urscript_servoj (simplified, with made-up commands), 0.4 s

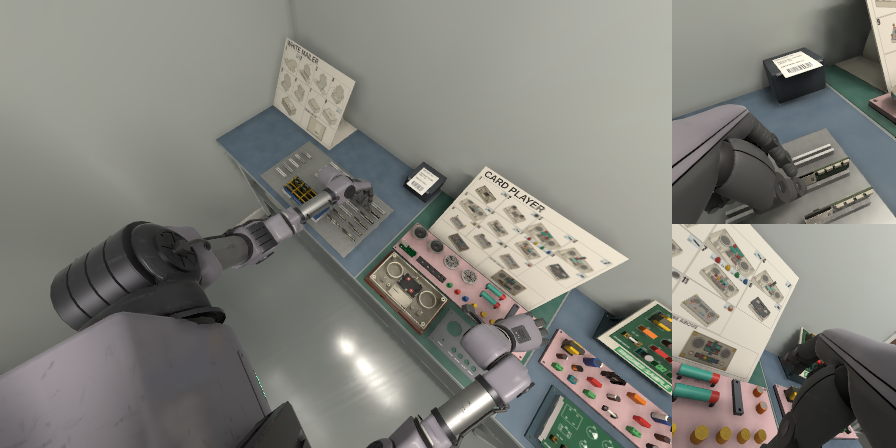R joints 12 -4 90 150 47 -156, 619 -189 138, 34 -19 -92, 88 -27 39, 96, tips 15 -12 123, 26 105 124, 5 106 125, -16 106 122, -40 102 103. L joints 12 21 73 40 -48 5, 553 385 47, 7 -37 -93, -98 -20 0, 0, tips 23 -36 125, 21 -55 125, 5 -36 73, -11 -33 67, -26 -32 63. Torso joints 578. Base. Camera 193 51 869, 23 36 -90, 84 -55 0
right: servoj([0.2106, -0.0741, 1.5682, 2.6238, 0.8166, -2.7222])
right: rq_move(0)
right: set_thumb([0.015, -0.012, 0.123])
right: set_index([0.026, 0.105, 0.124])
right: set_middle([0.005, 0.106, 0.125])
right: set_ring([-0.016, 0.106, 0.122])
right: set_little([-0.040, 0.102, 0.103])
left: servoj([0.2148, 0.3683, 1.2675, 0.6936, -0.8296, 0.0837])
left: rq_move(255)
left: set_thumb([0.023, -0.036, 0.125])
left: set_index([0.021, -0.055, 0.125])
left: set_middle([0.005, -0.036, 0.073])
left: set_ring([-0.011, -0.033, 0.067])
left: set_little([-0.026, -0.032, 0.063])
set_torso([0.578])
set_base([0.000, 0.000, 0.0000])

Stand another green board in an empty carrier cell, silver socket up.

right: servoj([0.2109, -0.0736, 1.5680, 2.6249, 0.8170, -2.7226])
left: servoj([0.2246, 0.3611, 1.2298, 0.7041, -0.8088, 0.0574])
left: set_thumb([0.023, -0.036, 0.124])
left: set_middle([0.005, -0.035, 0.073])
left: set_ring([-0.011, -0.032, 0.067])
left: set_little([-0.025, -0.032, 0.062])
set_base([0.000, 0.000, -0.0001])
